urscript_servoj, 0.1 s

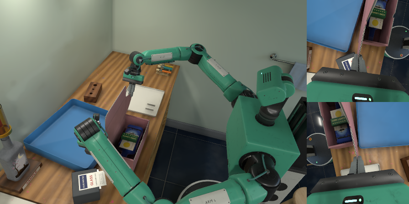R joints 113 38 -110 76 -56 76 -53, 702 -213 205, 3 34 -94, 100 -7 0, 2. L joints 87 34 -64 68 -85 100 -55, 722 224 203, -1 -34 -94, -100 3 0, 2. Torso joints 486. Base. Camera 452 813 995, 9 -78 -62, -97 -20 11
servoj([1.9642, 0.6582, -1.9194, 1.3228, -0.9735, 1.3317, -0.9284]) # right
rq_move(251) # right
servoj([1.5125, 0.5932, -1.1214, 1.1945, -1.4841, 1.7456, -0.9683]) # left
rq_move(251) # left
set_torso([0.486])
set_base([0.000, 0.000, 0.0000])

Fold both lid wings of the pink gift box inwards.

servoj([2.0001, 0.6950, -1.9470, 1.4224, -1.0122, 1.2604, -0.7515]) # right
rq_move(255) # right
servoj([1.4974, 0.6366, -1.1158, 1.2909, -1.4953, 1.7085, -0.7966]) # left
rq_move(255) # left
set_base([0.000, 0.000, 0.0003])
